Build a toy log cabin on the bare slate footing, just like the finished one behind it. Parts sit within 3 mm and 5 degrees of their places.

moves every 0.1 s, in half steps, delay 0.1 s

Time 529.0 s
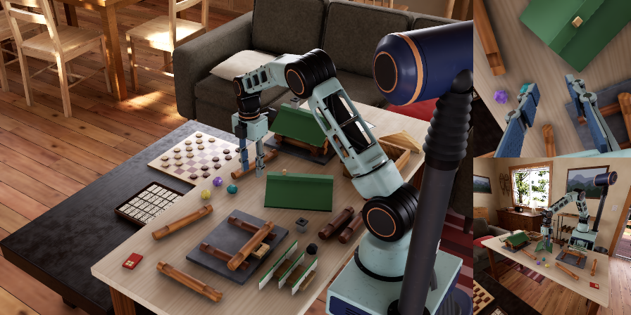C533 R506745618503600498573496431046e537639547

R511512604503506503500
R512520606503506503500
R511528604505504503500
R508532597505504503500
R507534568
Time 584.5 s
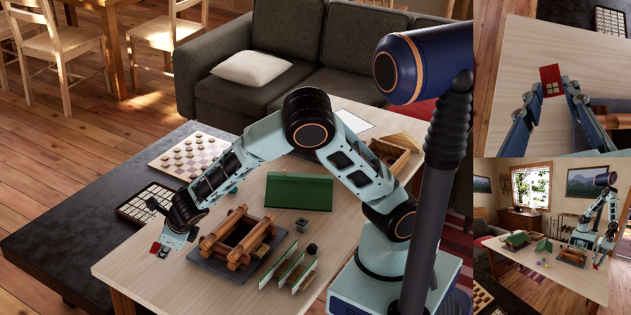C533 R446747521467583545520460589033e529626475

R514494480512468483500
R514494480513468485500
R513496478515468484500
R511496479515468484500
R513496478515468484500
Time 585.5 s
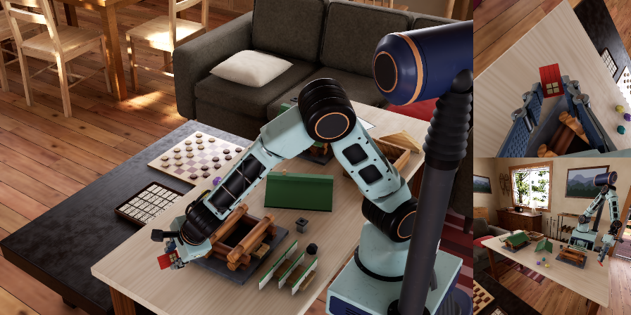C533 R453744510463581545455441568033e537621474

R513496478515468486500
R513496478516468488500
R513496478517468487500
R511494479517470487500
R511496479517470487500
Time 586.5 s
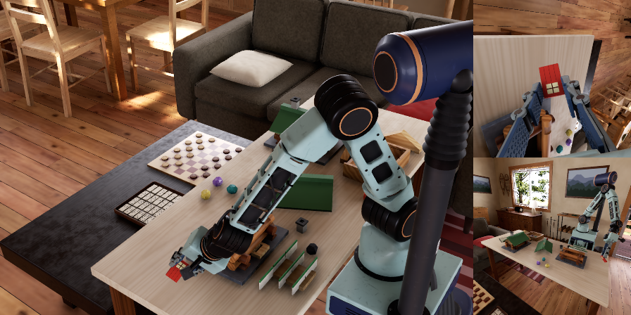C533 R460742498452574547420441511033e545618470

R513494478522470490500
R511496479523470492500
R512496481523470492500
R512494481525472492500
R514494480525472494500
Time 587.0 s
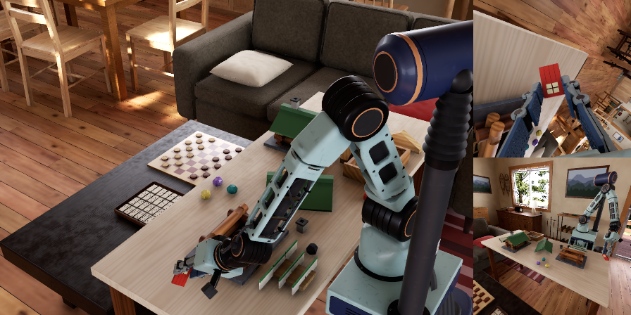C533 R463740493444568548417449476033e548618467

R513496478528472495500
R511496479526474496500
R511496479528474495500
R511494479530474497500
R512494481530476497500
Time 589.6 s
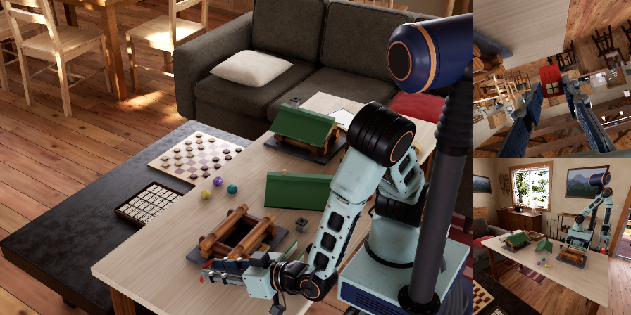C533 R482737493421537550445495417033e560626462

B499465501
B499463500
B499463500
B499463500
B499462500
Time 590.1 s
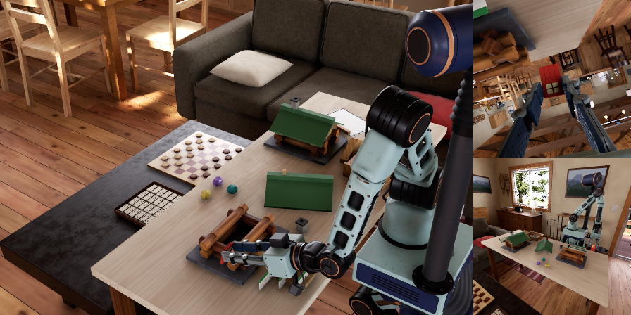C533 R494736508421537550445495417033e573626477

B499462500
B499464500
B499465500
B499467500
B499469501
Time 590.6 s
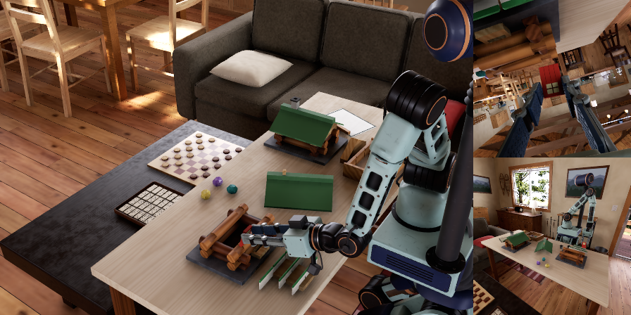C533 R506736523421537550445495417033e584626493

B499472501
B500477500
B500480500
B500483500
B499487500
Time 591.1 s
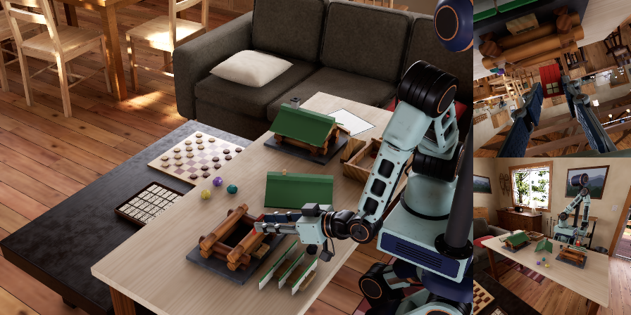C533 R514736534421537549445495416033e592626502

B500492500
hold
hold
hold
hold
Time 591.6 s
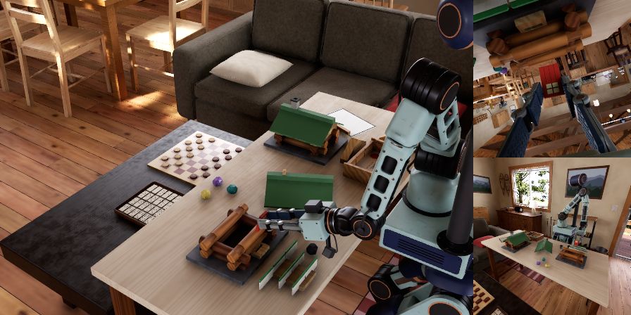C533 R515736535421537549445495417033e593626504

hold
R506516507
R511534512
R509552510
R505560505
R502552501
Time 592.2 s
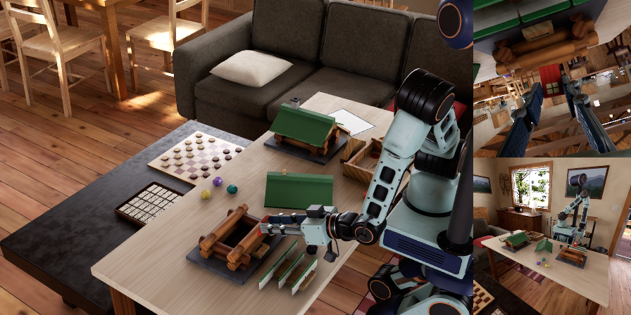C533 R516745537421536550445495417033e587635496

R502536500
R500518500
hold
hold
hold
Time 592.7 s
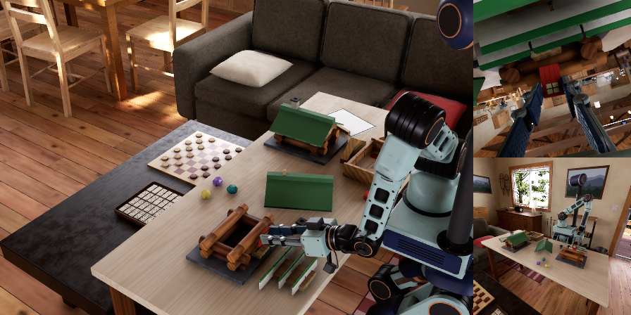C533 R517752537421537549445495417033e585639493

R492510502
R482518502
R482520502502502500500
R490516500
R496510499
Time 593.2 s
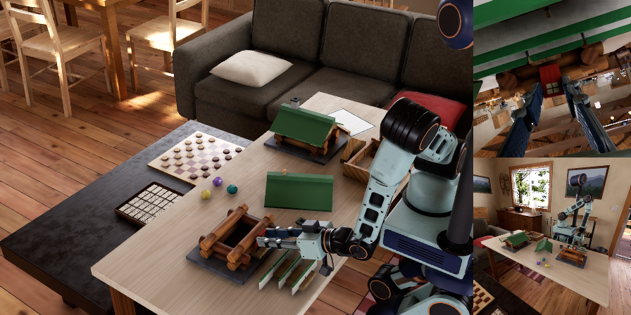C533 R513755537422537551444496417033e581643492

R498508500
R500506500
hold
hold
R502502500
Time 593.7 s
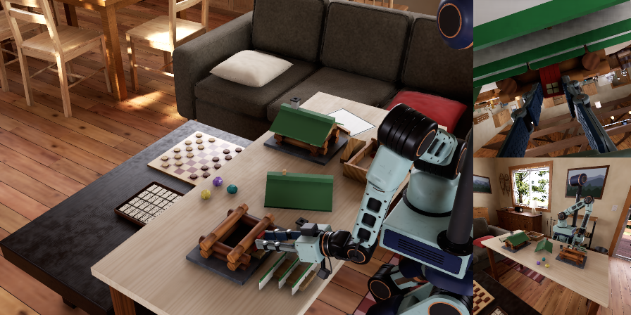C533 R513756537422536551444496417033e581645491

R504500501
R506500500
hold
R500500500497500497500
R498502500496500491500
R496502501495500487500
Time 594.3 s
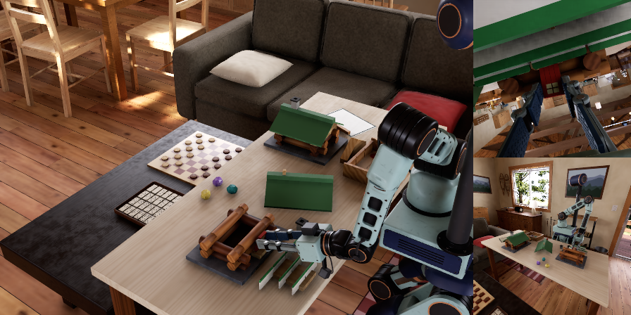C533 R514756537423540550444496417033e581642493

R494502501495500487500
R494502501495500487500e506474523
R492502502495500487500
R492502502495500487500
R495506503495500487500
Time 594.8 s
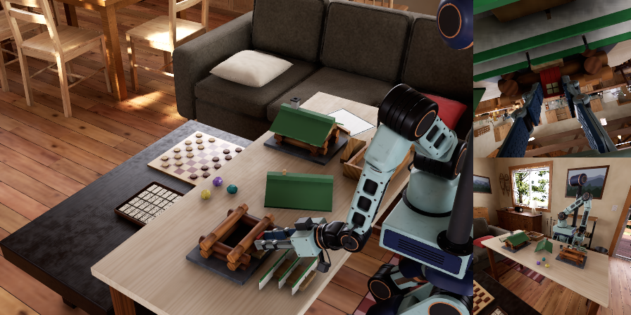C533 R512757538428550548444499417033e582635500

R496506501498500490500
R498504500
hold
hold
R500500500
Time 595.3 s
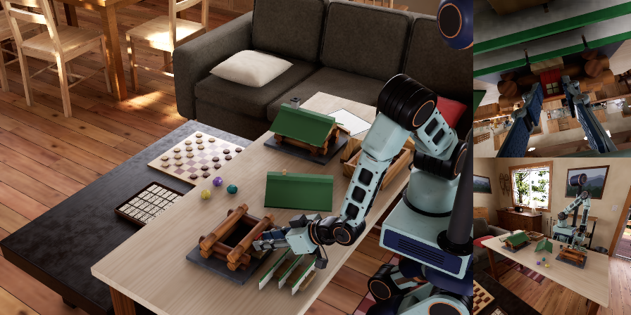C533 R512757538431555547444501417033e582634502

hold
hold
hold
R500500500500500500514
hold
hold
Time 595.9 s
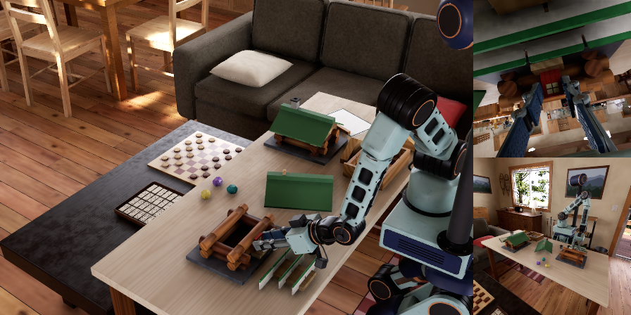C533 R512757538431555547444501417037e582634502

hold
hold
hold
hold
Re486496520
R500502500e474492535
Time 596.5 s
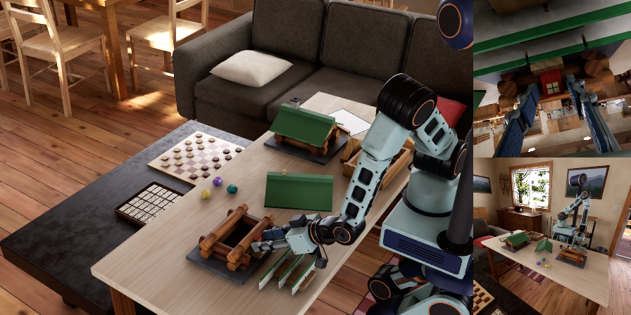C533 R512757538431555547444501417047e581633504

Re472494538
Re474494535
R502498500e480490534
R514484490
R529468485498500499500
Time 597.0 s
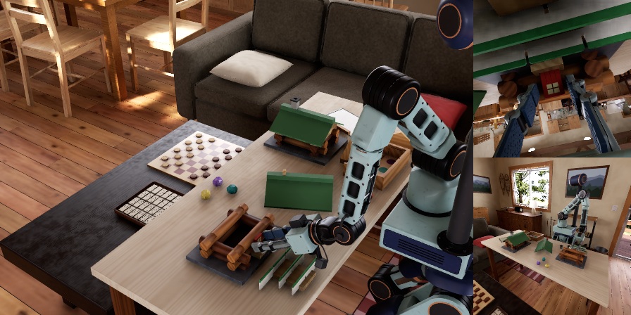C533 R513756537431555547444501417047e576631512

R540454496488506495500
R542454519480512493500
R541468533475518490500
R539488540474520486500
R538498544473524484500
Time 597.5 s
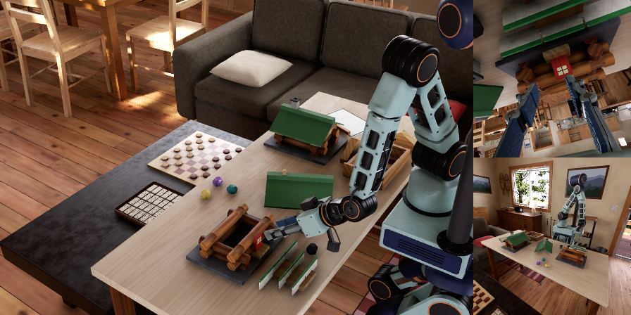C533 R523747542441568543434491425047e591617528

R540498546475526483500
R540496544477526483500
R540498544479526482500
R540498544482528484500
R538496546484530483500
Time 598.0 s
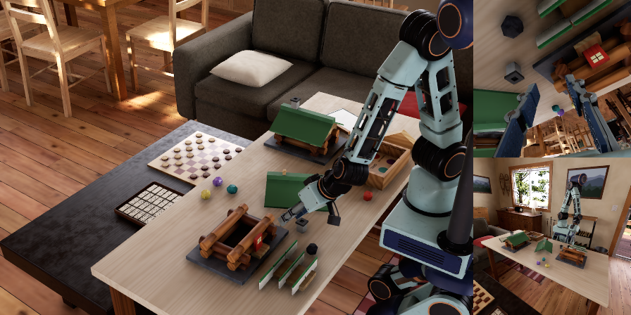C533 R533746553461583539419489443047e602611540

R534496545485530483500
R528498547487532481500
R523498550489532482500
R519496553491532482500
R518496555492532483500
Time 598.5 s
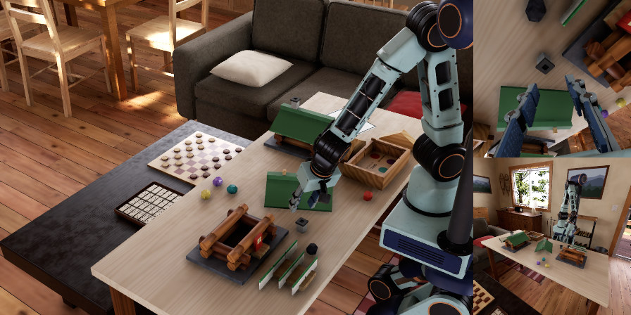C533 R541745568489593536404499473047e602610546

R518496557494534483500
R522496563498534484500
R524494564500534484500
R529494567501534485500
R534494570503536487500
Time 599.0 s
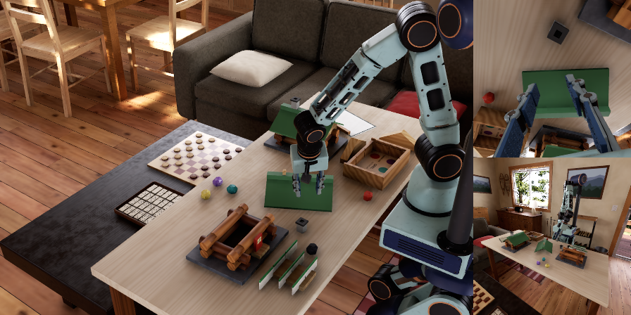C533 R547744585514594532401513505047e595612551

R540494570505536488500
R544494571506536490500
R551496572506536492500
R555496571508536492500
R560496569511536493500e486506512
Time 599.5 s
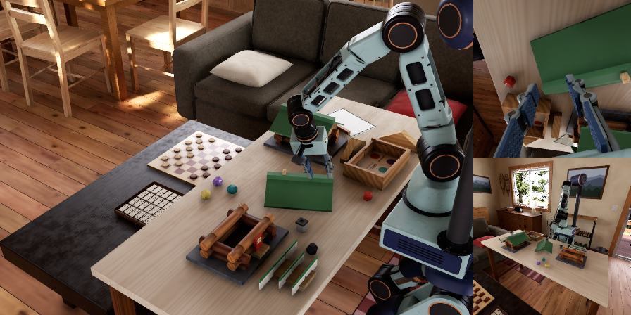C533 R560742604532590528410520539047e590614557

R564498567512534497500
R571500561512536499500
R574502558511536501500
R573502554511536503500
R574502548512536505500
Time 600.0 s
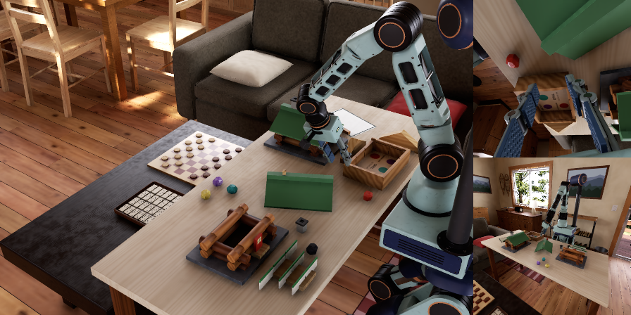C533 R579742621541588524428515568047e590615562

R572502540512534507500
R573502536511534510500
R569502530509534512500
R564502527510534514500
R560502533508534515500
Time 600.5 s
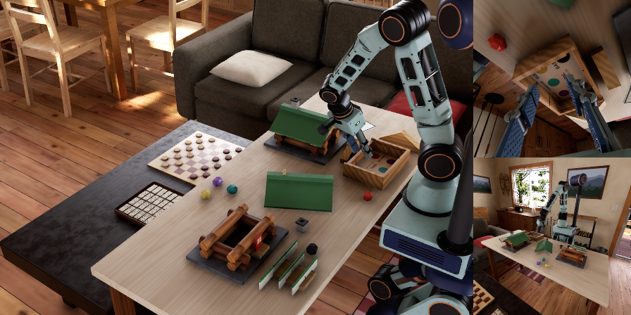C533 R596743629540590519451504587047e596613566

R555502538506532515500
R550502545506532517500
R550502552506534517500
R546502554504532517500
R544504553504532517500
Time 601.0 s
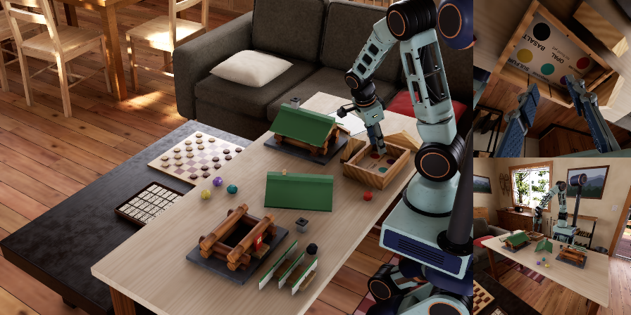C533 R612744643529595512483493598047e600614574

R546502552504532517500
R546502554502532518500
R545502555500532518500
R544502553500532516500
R544502553500534516500e513522552
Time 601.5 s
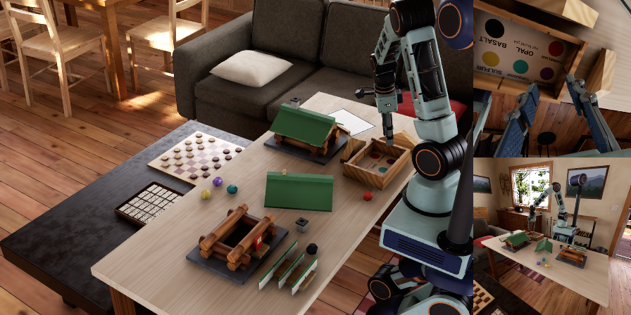C533 R624744657515599506516492598047e605618587

R546502552500534516500
R546502554499534515500
R546502554499534513500
R546502554499534511500
R544502551498532509500
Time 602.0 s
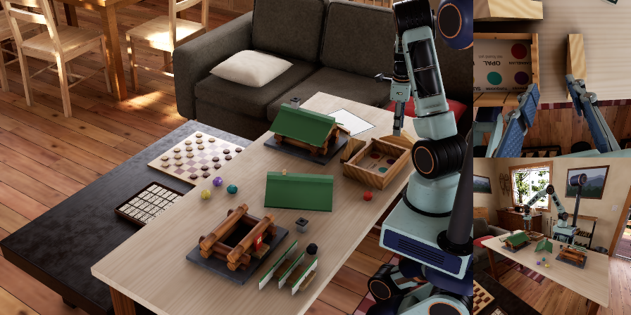C533 R635745671504600501544497590047e611626603

R535502541500526506500
R523502527500518502500
R512500514500510500500
hold
hold
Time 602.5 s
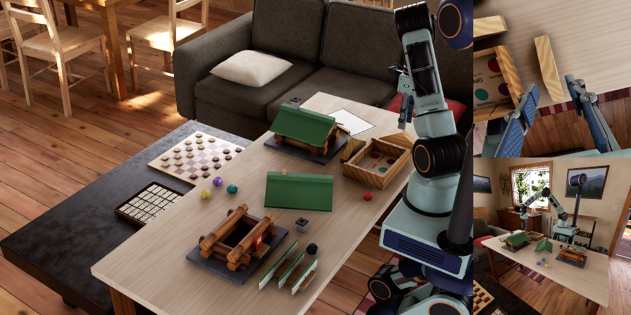C533 R642745679500600499560501580047e613631609

hold
R496518501502498500500
R492534500502498501500
R492542500
R498538500502500500500
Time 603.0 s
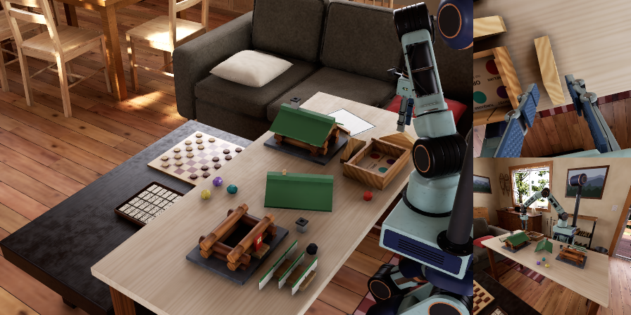C533 R641751679499600500559500581047e613632611

R500536500
R500530498
R500518498
hold
hold
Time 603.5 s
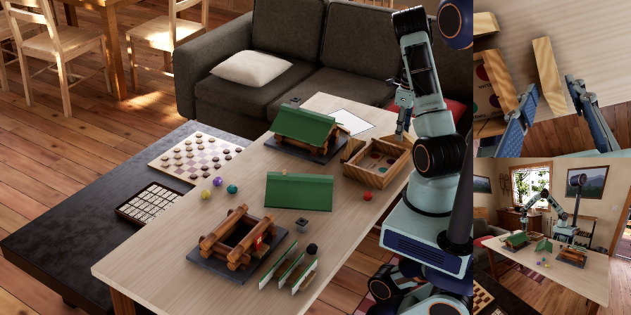C533 R641758679500600501559499581047e613635613

R500500500500500500471
hold
hold
hold
hold
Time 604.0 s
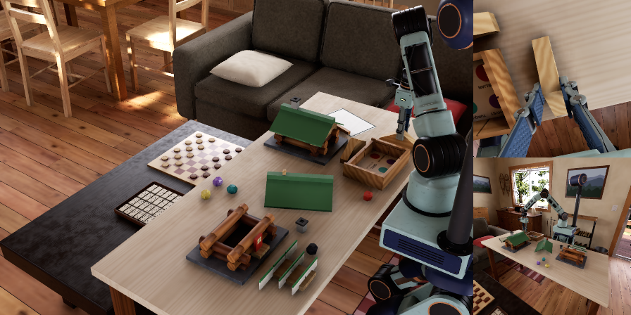C533 R641758679500600501559499581027e613635613

hold
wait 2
R500474500
R498446499
R489422490
R476416479e483458449
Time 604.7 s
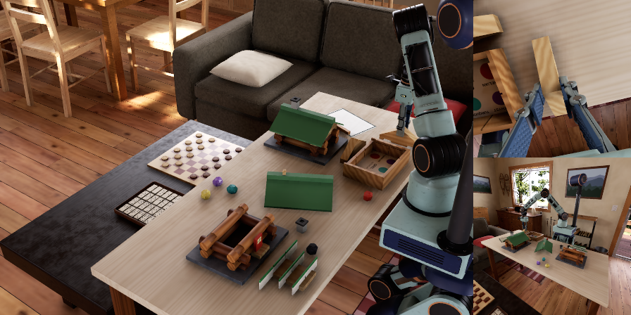C533 R640748678500600501559499581026e613630608

R451434461500500500500
R428460442501498498500
R420476433
R417480432500500500500
R419486431500500500500
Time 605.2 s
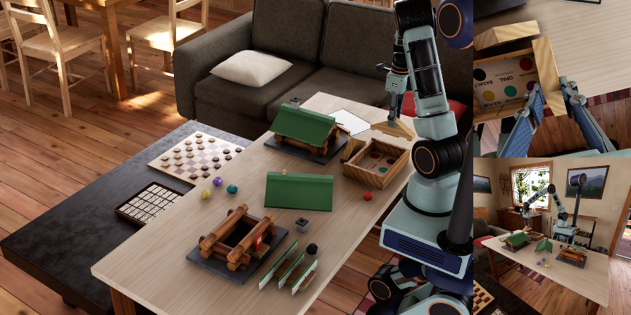C533 R622736663501600503558497581026e607618588

R419490431502500500500
R414492429
R417492430500498500500
R420494433500498498500
R417494432501500498500
